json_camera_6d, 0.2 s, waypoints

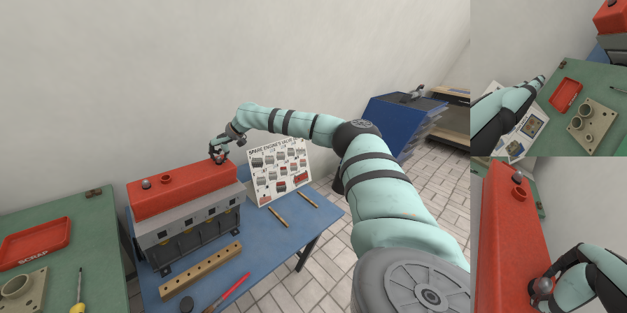R -60 10 659, -3 82 57, -96 -17 21, 13, tips 12 21 104, 13 57 105, 6 36 62. L -505 207 214, -5 83 55, 36 53 -76, 25, tips 46 -87 63, 22 -120 81, 4 -129 86. Base. Head -34 30. Camera 1423, 5 -83 -56
{"right": {"position": [-0.060, 0.010, 0.659], "rotation": [-0.267, 0.541, -0.798, -0.963, -0.174, 0.205], "gripper": 0.013, "thumb": [0.012, 0.021, 0.104], "index": [0.013, 0.057, 0.105], "middle": [0.006, 0.036, 0.062]}, "left": {"position": [-0.505, 0.207, 0.214], "rotation": [0.931, -0.161, 0.328, 0.362, 0.533, -0.765], "gripper": 0.025, "thumb": [0.046, -0.087, 0.063], "index": [0.022, -0.120, 0.081], "middle": [0.004, -0.129, 0.086]}, "base": [0.000, 0.000, 0.000], "head": [-0.585, 0.519]}

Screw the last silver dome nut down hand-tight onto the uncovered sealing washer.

{"right": {"position": [-0.061, 0.010, 0.658], "rotation": [0.041, 0.564, -0.825, -0.998, -0.017, -0.062], "gripper": 0.009, "thumb": [0.012, 0.023, 0.105], "index": [0.013, 0.054, 0.105], "middle": [0.006, 0.036, 0.063]}, "left": {"position": [-0.504, 0.206, 0.215], "rotation": [0.931, -0.160, 0.329, 0.362, 0.533, -0.765], "gripper": 0.024, "thumb": [0.047, -0.087, 0.063], "index": [0.022, -0.120, 0.081], "middle": [0.004, -0.129, 0.086]}, "base": [0.000, 0.000, 0.000], "head": [-0.586, 0.519]}
